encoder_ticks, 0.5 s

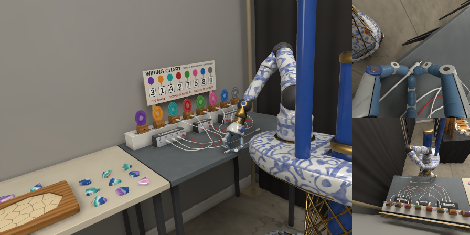R joints 53 54 53 140 -41 12 -2, 340 121 826, -2 55 -83, 86 43 27, 13, tips 0 -15 132, 12 7 132, -11 7 131. Torso joints 543. Base. Camera -491 943 1347, 81 -52 -26, -56 -82 -11
2653,2665,2652,3645,1584,2186,2028,13,0,-15,132,12,7,132,-11,7,131,543,0,0,2048

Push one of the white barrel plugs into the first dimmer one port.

2644,2669,2642,3640,1581,2182,2028,6,0,-11,132,10,6,132,-9,6,133,543,0,0,2048
